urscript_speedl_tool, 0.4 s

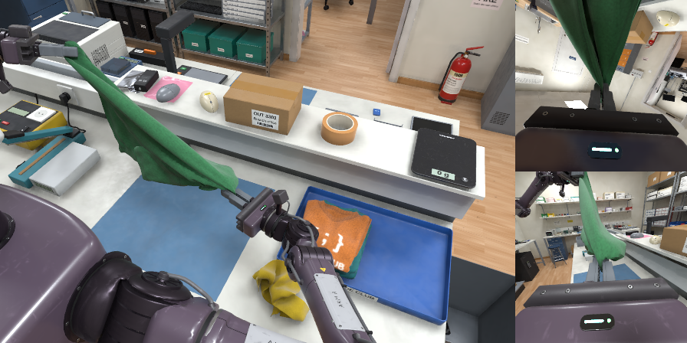R -77 641 559, -78 -4 62, 62 0 78, 5. L -422 379 752, 95 21 24, -29 25 92, 3. Base. Camera 975, -1 72 70, 100 1 0

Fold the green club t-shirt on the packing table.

speedl(in_tool([-0.021, 0.007, -0.032, 0.04, 0.21, -0.01]), a=5) # right
rq_move(246) # right
speedl(in_tool([0.000, 0.000, 0.000, 0.00, 0.00, 0.00]), a=5) # left
rq_move(243) # left
set_base([0.000, 0.000, 0.000])
